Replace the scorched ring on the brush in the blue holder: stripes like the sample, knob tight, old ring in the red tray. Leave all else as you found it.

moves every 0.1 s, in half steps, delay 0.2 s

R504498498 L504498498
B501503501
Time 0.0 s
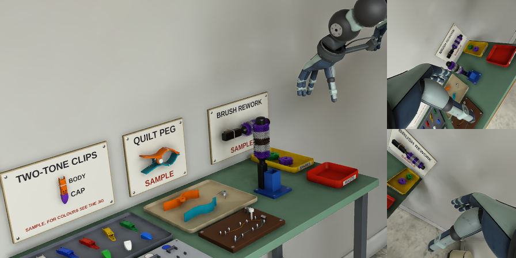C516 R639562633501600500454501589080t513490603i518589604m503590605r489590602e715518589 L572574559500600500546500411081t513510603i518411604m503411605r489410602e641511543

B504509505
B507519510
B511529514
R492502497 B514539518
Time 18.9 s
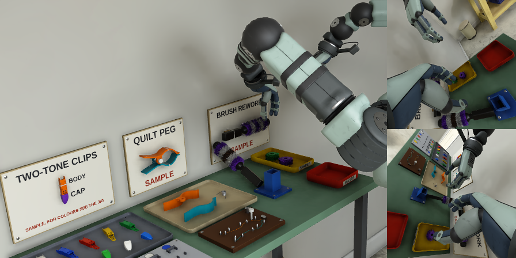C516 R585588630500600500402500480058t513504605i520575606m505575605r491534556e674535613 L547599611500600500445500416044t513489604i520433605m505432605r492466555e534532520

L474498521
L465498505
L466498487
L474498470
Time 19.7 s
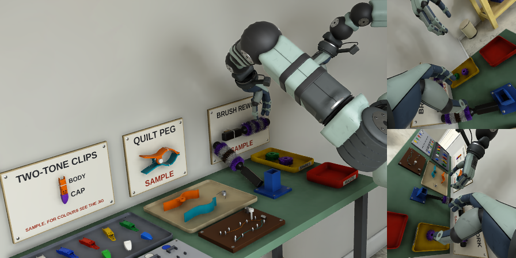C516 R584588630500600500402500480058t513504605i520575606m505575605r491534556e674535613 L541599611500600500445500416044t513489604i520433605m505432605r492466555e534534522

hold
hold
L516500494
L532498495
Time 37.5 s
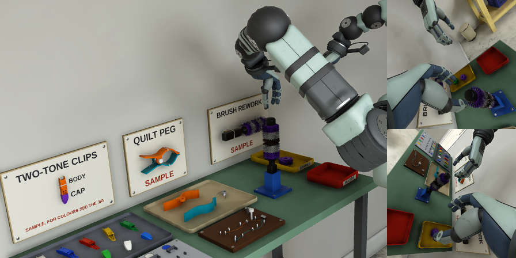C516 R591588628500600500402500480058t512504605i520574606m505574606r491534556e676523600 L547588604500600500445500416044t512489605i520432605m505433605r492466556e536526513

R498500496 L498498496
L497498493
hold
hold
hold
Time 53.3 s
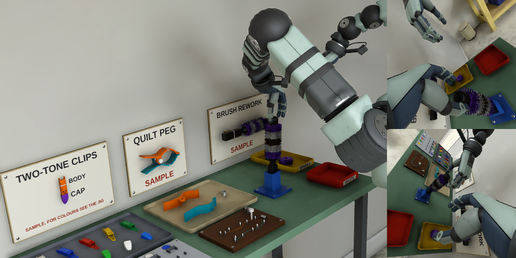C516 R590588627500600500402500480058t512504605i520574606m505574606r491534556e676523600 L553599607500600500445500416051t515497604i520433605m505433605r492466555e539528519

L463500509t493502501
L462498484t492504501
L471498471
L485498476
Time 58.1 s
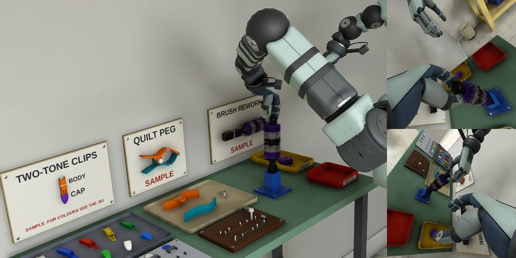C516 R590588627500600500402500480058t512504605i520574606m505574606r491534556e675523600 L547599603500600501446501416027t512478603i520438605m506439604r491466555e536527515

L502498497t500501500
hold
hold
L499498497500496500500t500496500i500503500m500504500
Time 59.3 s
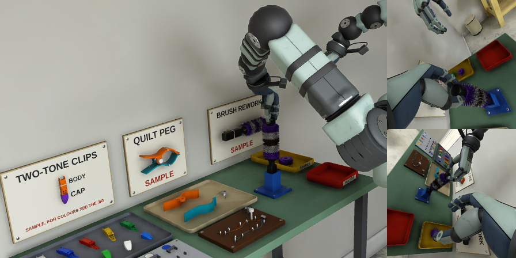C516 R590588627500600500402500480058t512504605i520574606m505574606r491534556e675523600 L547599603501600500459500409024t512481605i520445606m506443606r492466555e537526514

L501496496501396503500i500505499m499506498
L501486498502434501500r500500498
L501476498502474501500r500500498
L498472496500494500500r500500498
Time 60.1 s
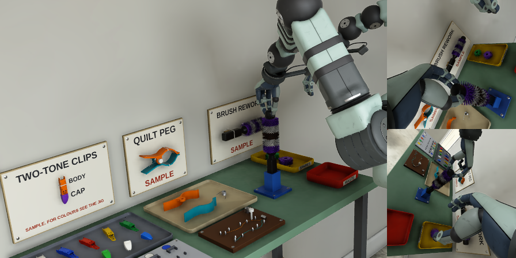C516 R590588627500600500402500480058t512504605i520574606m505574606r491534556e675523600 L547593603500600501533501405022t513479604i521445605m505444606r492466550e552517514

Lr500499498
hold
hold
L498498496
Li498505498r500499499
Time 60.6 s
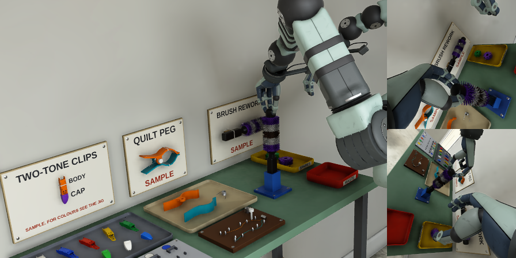C516 R590588627500600500402500480058t512504605i520574606m505574606r491534556e675523600 L547593603500600500532501405022t513479604i521445605m505444606r492465548e552517513

hold
hold
L499510497
L499522497
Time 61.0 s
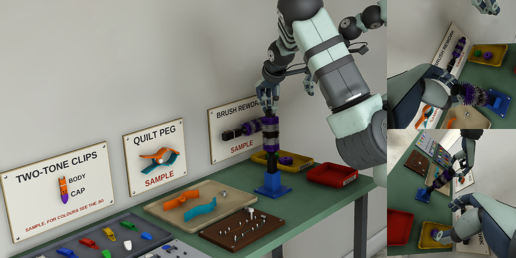C516 R590588627500600500402500480058t512504605i520574606m505574606r491534556e675523600 L547593603500600500532500405022t513479604i520445605m505444606r492464547e552517513

L501528496
L499526497t501492498i500504499m501504498
L499516497500496500500t500497500i500501500m500501500
L499504497500494500500t500501500i500499500m500499500
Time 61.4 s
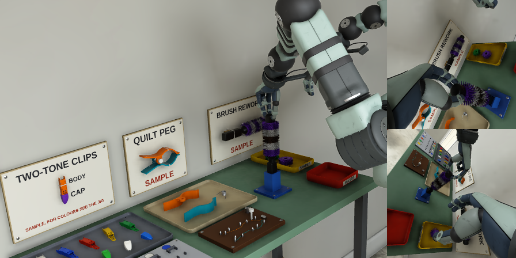C516 R590588627500600500402500480058t512504605i520574606m505574606r491534556e675523600 L547598603500600500532500405022t513479604i519445605m505444605r492464547e551518515

L499498497500498500500
L502500501500506500500t500501500i500499500m500499500
L512502518500520500500i500499500m500499500
L521500536500530500500t500503500i500497500m500497500
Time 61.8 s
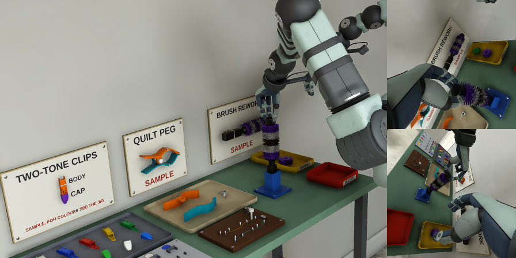C516 R590588627500600500402500480058t512504605i520574606m505574606r491534556e675523600 L547599603500600500534500406025t512481604i520444605m505443606r492464547e551518516

L514498548501536498500t501507500i500493500m500492500r500501502
L498498547501536498500t501509499i500490500m500491499r500502505
L478498533503536499500r500502505
L468498515502536501500t497501499r500501505
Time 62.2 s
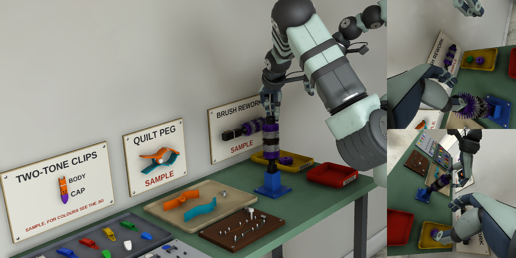C516 R590588627500600500402500480058t512504605i520574606m505574606r491534556e675523600 L550599611500600500513500401038t514490605i520439605m505438606r492465547e550521520

L471498490500536500500t496499500r500500504
L477498470500536500500t492500500r500500503
L493500457500536500500t491505500r500500502
L512500453501536498500
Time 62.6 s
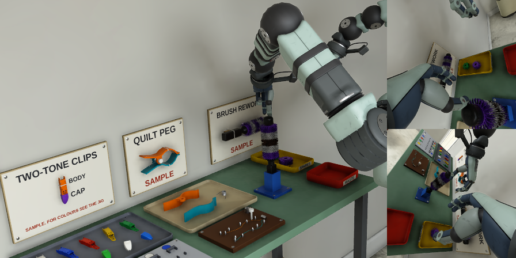C516 R591588628500600500402500480058t512504605i520574606m505574606r491534556e675523600 L546599614500600500487500401039t518485604i520433605m505433605r492466554e544526522

L535498466501536498500r500500501
L548498482500536500500t502505501
L547498502500536500500t503501501
L537498520500534500500t505498501
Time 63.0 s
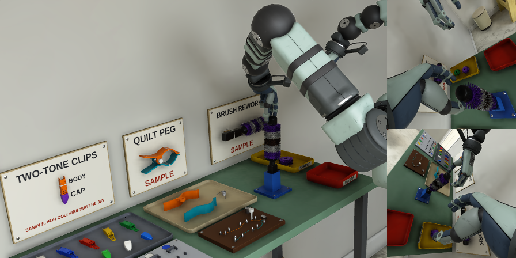C516 R590588627500600500402500480058t512504605i520574606m505574606r491534556e675523600 L548599606500600501463501407046t508491604i520433605m505433605r492466555e540526517

L516498533500522500500t506492501
L499498538t505487501
L477500528t500486500
L461500512t494490499
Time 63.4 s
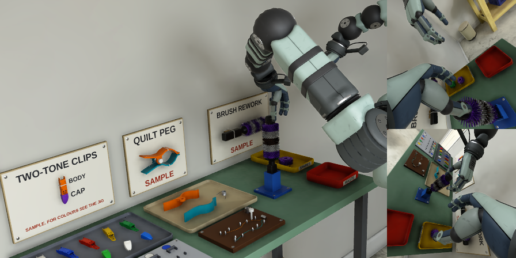C516 R590588627500600500402500480058t512504605i520574606m505574606r491534556e675523600 L554599610500600500445500416051t517497605i520433605m505433605r492466555e541528522

L460500488t497497499
L469498467t498500500i500502500m500501500
L487496448t499500500i500501500m501500500
L500496442t500495500i500503500m500502500r500500499e482484454
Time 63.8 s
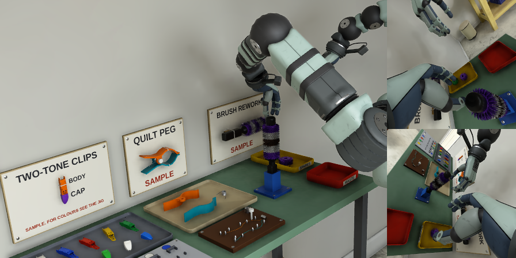C516 R590588628500600500402500480058t512504605i520574606m505574606r491534556e675523600 L547599611500600500446500416040t513486604i520433605m505433605r492466555e538530522

L504498459t500499500i500502500r499500500e487492469
L502500482t500498500r499500500
L499500497t500502500m500501500r500500501
hold
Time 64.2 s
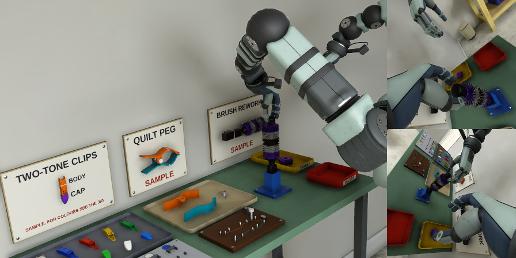C516 R590588627500600500402500480058t512504605i520574606m505574606r491534556e675523600 L547599603500600501446501416036t513483604i520436605m505435605r491466555e536528515

hold
hold
hold
L502498497
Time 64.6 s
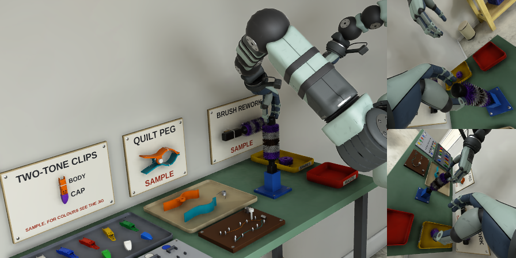C516 R590588627500600500402500480058t512504605i520574606m505574606r491534556e675523600 L547599603500600500446500416037t513485604i520436605m505435605r492466556e536527515

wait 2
L499498497
hold
L499498497500498500500t500497500i500503500m500503500
L501500496500494500500t500494500i500507500m500506500
L502500497500492500500t500490500i500510500m500509500
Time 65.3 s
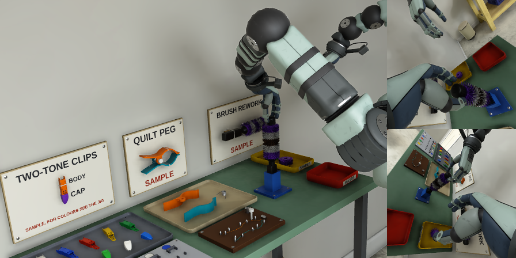C516 R590588627500600500402500480058t512504605i520574606m505574606r491534556e675523600 L547599603500600500446500416037t513485604i520436605m505435605r492466556e536527515

L501500498500490500500t500490500i500510500m500511500
L499500497500490500500t500498500i500501500m500501500r500500499
L501500496500490500500t500495498i500501499m500500499r500500498
L501500496500468500500t501492498i499501499r500500497
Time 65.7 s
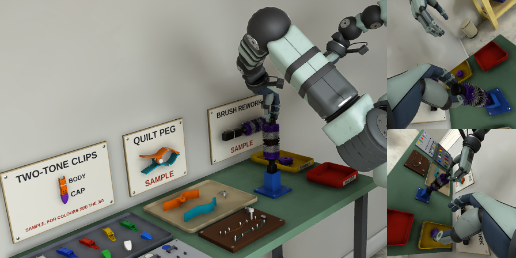C516 R590588627500600500402500480058t512504605i520574606m505574606r491534556e675523600 L547599603500600500450500413023t513479605i520444606m505443605r492466556e537527515

L501500498500430500500t501490498i499505499m500504499
L501498498500400500500i499506499m500505499r500500498
L502498497501390503500m500506499r500500498
L501492498501412503500t501491498r500500498
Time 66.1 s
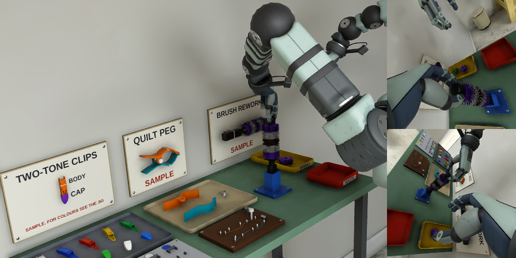C516 R590588627500600500402500480058t512504605i520574606m505574606r491534556e675523600 L547599603501600500474500403023t513478604i520443605m505442605r492466553e540524513

L501482498502456501500r500500498
L498474499m500504499r500500498
L496472495
L499476494r500499498
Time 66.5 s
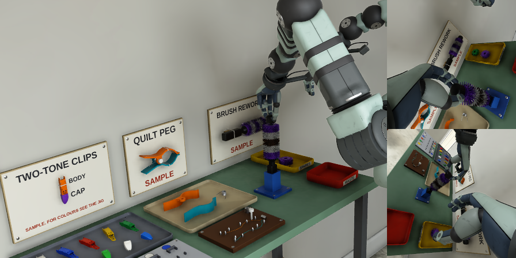C516 R591588628500600500402500480058t512504605i520574606m505574606r491534556e675523600 L547597603499600500532501405022t513478604i520444605m505443605r492466551e552518515

L502486497500500500500
hold
Lr500499498
hold
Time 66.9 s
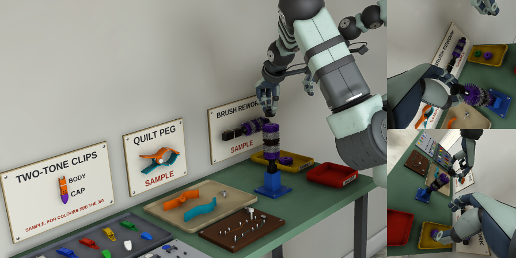C516 R590588627500600500402500480058t512504605i520574606m505574606r491534556e675523600 L547593603500600501532501405022t513478604i520444605m505443605r492465549e553516513

hold
hold
L498500496
hold
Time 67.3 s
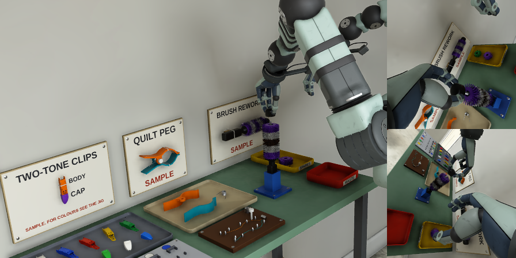C516 R590588627500600500402500480058t512504605i520574606m505574606r491534556e675523600 L547593603500600500532501405022t513478604i520444605m505443605r492465547e553517513

hold
hold
L496482492500504500500
L488468482500508500500
L470472458500514500500
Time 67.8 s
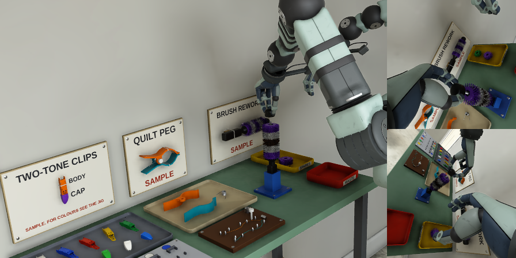C516 R590588627500600500402500480058t512504605i520574606m505574606r491534556e675523600 L547593603500600500532500405022t513478604i520444605m505443605r492465547e553517513

R497498493 L455486434500518500500
R483500486500504500500 L442494418501518498500
R467502478500508500500 L437498411501520498500
R444506465500512500500 L437498411500520500500e449516415
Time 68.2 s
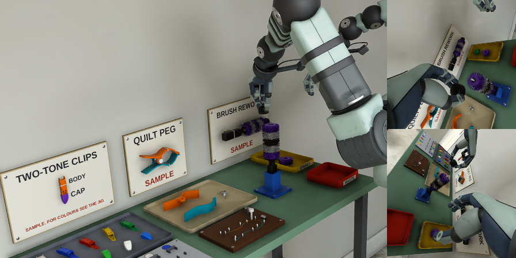C516 R590588627500600500402500480058t512504605i520574606m505574606r491534556e675523600 L540589594500600500522501402022t513478604i520444605m505443605r492465547e548515504

R426508455500516500500 L437498414500520500500
R418510450500520500500 L437498414500520500500
R414508449500520500500 L439500415500520500500
R415508447502520501500 L452498432500516500500
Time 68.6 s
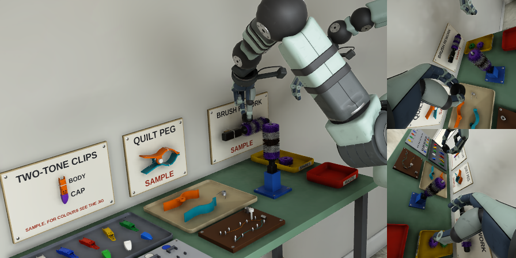C516 R577590620500600500401500490058t512504605i520574606m505574606r491534556e668521600 L527589576500600501508501400022t513478604i520444605m505443605r492465547e538518485

R416508449502520501500 L468498452499510502500
R420510451499520502500 L485498476499506502500
R422508455499518502500
R438506463499514502500e436506484 L503498499
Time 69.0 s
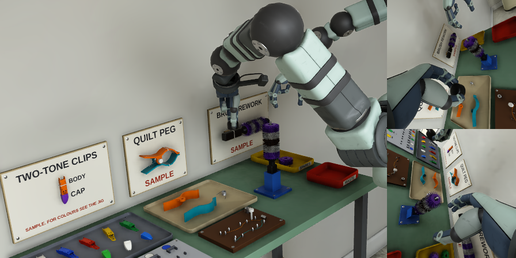C516 R557592608501600500400501506058t512504605i520574606m505574606r491534556e647517595 L517589562500600501497501400022t513478604i520444605m505443605r492465547e534522471

R457504474502510501500e455506489
R480502487502506501500
hold
hold
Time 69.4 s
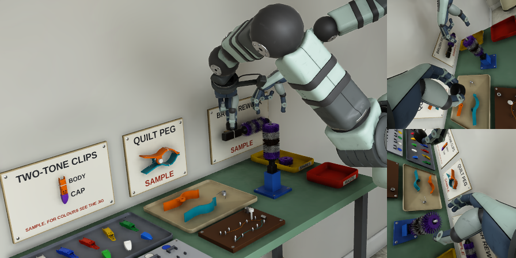C516 R547593602500600500401500514058t512504605i520574606m505574606r491534556e639518592 L517589562500600501497501400022t513478604i520444605m505443605r492465547e534522471

hold
hold
hold
R504498501 L503498502
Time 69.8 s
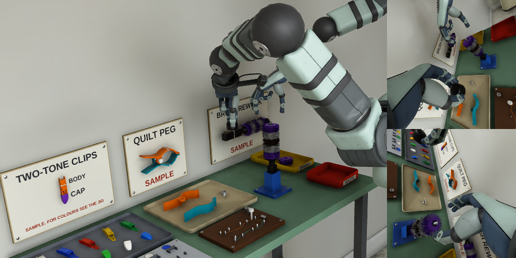C516 R547594602500600500401500514058t512504605i520574606m505574606r491534556e637518592 L517589562500600501497501400022t513478604i520444605m505443605r492465547e534522471

R506498502
hold
L504498501
hold
R503498499
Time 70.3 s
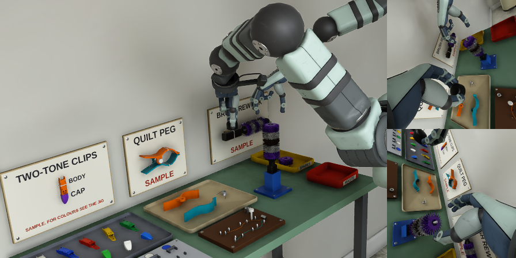C516 R547593603500600500401500514058t512504605i520574606m505574606r491534556e638518592 L517589563500600501497501400022t513478604i520444605m505443605r492465547e534522471

R503504499
R506514499
R507530497
R507546497
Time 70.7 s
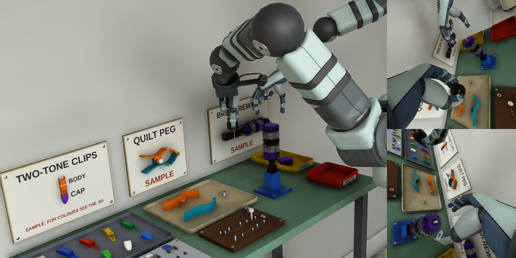C516 R547594603500600500401500514058t512504605i520574606m505574606r491534556e638518592 L517588563500600501497501400022t513478604i520444605m505443605r492465547e534522471

R505550496t500501500i500498500m500497500
R504542498t500505500i500494500m500493500
R503526499t500508500i500491500m500490500
Rt500510500i500491500m500495500
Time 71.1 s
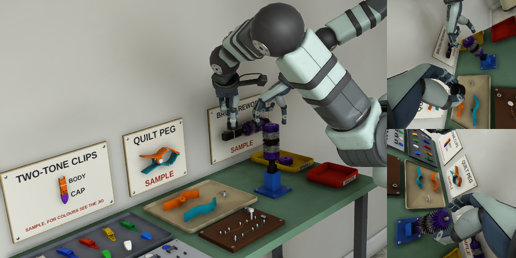C516 R548603602500600500401500514056t512504605i520573606m505573606r491534556e636520594 L517589563500600501497501400022t513478604i520444605m505443605r492465547e534522471

Rt500508500i500496500m500494500
Rt501500500i500499500m500498500
Rt501503500i499497500m500496499r500500498
R503492499i499497499
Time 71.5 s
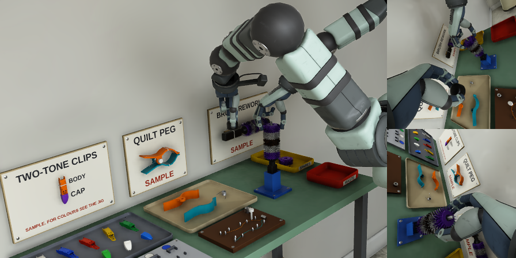C516 R548606602500600500401500514044t512510605i520567606m505566606r491534556e634521595 L517588563500600501497501400022t513478604i520444605m505443605r492465547e534522471

R503480499t500506499i500496499r500500497
R503462499
R503444499i500497500r500500498
R502438508r500500498
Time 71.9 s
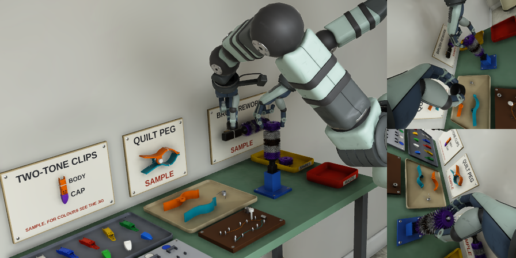C516 R548603602500600500401500514043t513509605i520566605m505565605r491534553e635521595 L517589563500600501497501400022t513478604i520444605m505443605r492465547e534522471

R499450531
R496470560
R495492586r500501499
R495514598 L502498501t500491498m500505498r500499500
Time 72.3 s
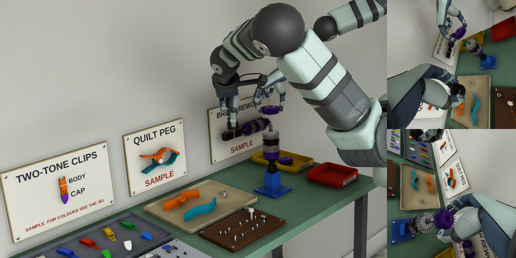C516 R547592606500600501401500514043t512509604i520566605m505565605r491534551e638518593 L517588563500600501497501400022t513478604i520444605m505443605r492465547e534522471

R494538595
R496562574
R499584545
R502598523
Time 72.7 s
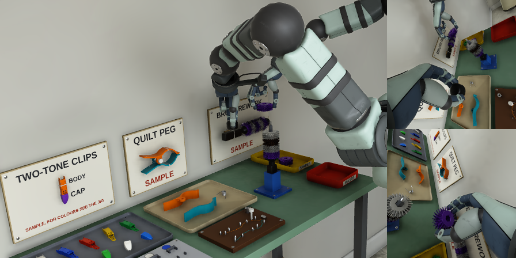C516 R546597625500600500401500514043t512509604i520566605m505565605r491535550e635524600 L517588563500600501497501400022t513478604i520444605m505443605r492464547e534522471

R502604511
R502606508
R500606507
R502606508
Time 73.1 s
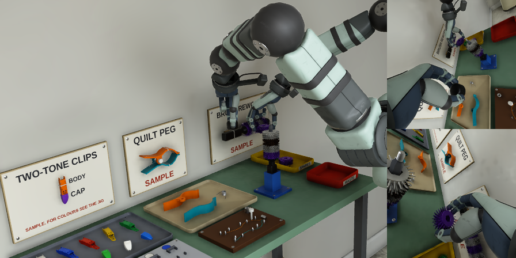C516 R545620631500600500401500514043t512509604i520566605m505565605r491535550e629536609 L517588563500600501497501400022t513478604i520444605m505443605r492464547e534522471

R502604508e473570530
R502600504e475572526
R502586504
R503566499t500503500i500498500m500498500
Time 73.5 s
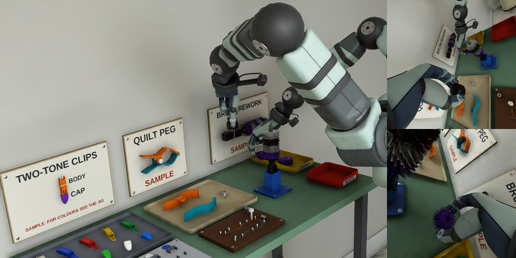C516 R545640632500600500401500514043t512509604i520566605m505565605r491535550e624546613 L517588563500600501497501400022t513478604i520444605m505443605r492464547e534522471

R501540498t500501500i500499500m500499500
R503522499t500499500i500501500m500501500
hold
R503500499t500499500i500502500m500502500
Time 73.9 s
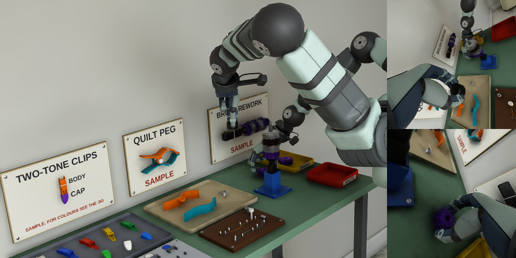C516 R545652632500600500401500514044t512508604i520566606m505565606r491535550e621556616 L517588563500600501497501400022t513478604i520444605m505443605r492464547e534522471

Rt500499500i500502500
Rt500495500i500505500m500505500
Ri500507500m500507500r500499502
Rt500497500r500499504
Ri500503500
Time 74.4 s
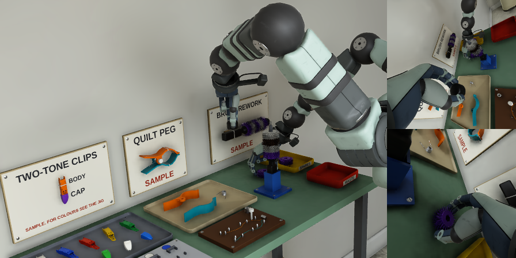C516 R545653632500600500401500514051t512506604i520570606m505569606r491535550e620557616 L517588563500600501497501400022t513478604i520444605m505443605r492464547e534522471

R503492499r500500503
R503480499r500500502
R502452497t501501500
R502418494
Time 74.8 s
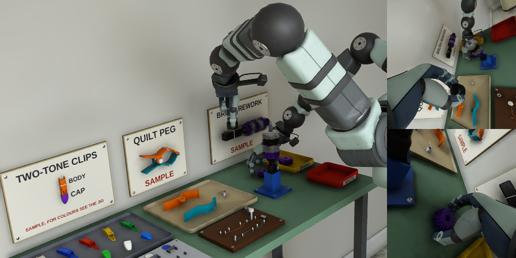C516 R545653632500600500401500514057t512504604i520574606m505574606r491534554e620557616 L517588563500600501497501400022t513478604i520444605m505443605r492464547e534522471

R503394492
R503384492
R503382492
R501384491
